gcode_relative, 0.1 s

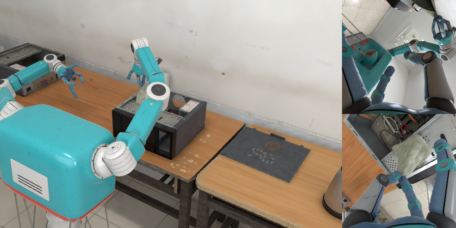R 579 2 306, 25 13 -96, -96 -11 -27, 0, tips 0 -4 125, 75 0 122, 0 8 125, -75 0 122. L 459 308 267, -13 -97 -19, 99 -14 0, 28, tips 0 21 123, 96 0 108, 0 -21 123, -96 0 108. Camera -761 -968 1137, 73 44 -52, 53 -85 3

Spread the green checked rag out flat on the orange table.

T1 G91 G1 X-6.8 Y1.4 Z16.5 A0.2 B-1.0 C2.6 S0.0
T2 G91 G1 X0.5 Y-3.6 Z-1.0 A-0.3 B0.0 C0.0 S27.6
